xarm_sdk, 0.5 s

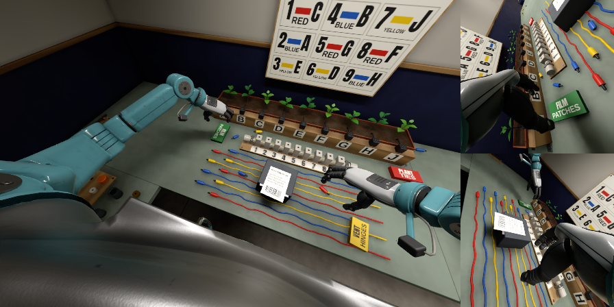R 348 -200 154, 9 9 -99, 70 70 12, 67, tips 15 6 125, 21 88 126, 4 88 125. L 553 249 112, 34 12 -93, -35 94 0, 72, tips 15 -3 124, 21 -90 125, 4 -91 125. Base. Head 20 54. Camera 94 25 568, 55 20 -81, 34 -94 0
right.set_servo_cartesian([348.3, -199.7, 154.4, 172.9, 0.0, 134.9])
right.set_gripper_position(592)
right.move_thumb(14.5, 5.8, 124.5)
right.move_index(21.1, 87.6, 125.7)
right.move_middle(4.1, 87.6, 125.4)
left.set_servo_cartesian([553.5, 248.8, 112.3, -179.8, 21.1, -159.6])
left.set_gripper_position(642)
left.move_thumb(15.0, -3.0, 124.1)
left.move_index(21.0, -90.2, 125.2)
left.move_middle(4.1, -90.8, 125.3)
base.move(0.0, 0.0, 0.0)
head.move(20.1, 54.4)

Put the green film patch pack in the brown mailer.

right.set_servo_cartesian([348.3, -199.7, 154.8, 172.8, 0.1, 134.9])
right.move_thumb(14.6, 5.8, 124.5)
right.move_index(21.1, 88.1, 125.7)
right.move_middle(4.1, 87.8, 125.4)
left.set_servo_cartesian([510.7, 246.4, 106.2, -180.3, 15.6, -178.3])
left.set_gripper_position(643)
left.move_thumb(15.0, -2.8, 124.1)
left.move_middle(4.0, -91.2, 125.2)
base.move(0.1, -0.1, 0.0)
